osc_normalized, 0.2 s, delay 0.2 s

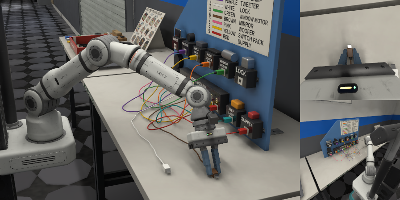R 516 -624 16, 0 -52 -86, -100 1 0, 17. Base. Camera 36 -1516 604, 29 90 -34, 95 -31 -1

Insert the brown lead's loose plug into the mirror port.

[0.000, 0.000, 0.129, 0.000, 0.000, 0.000, 1.00, 0.000, 0.000, 0.000]
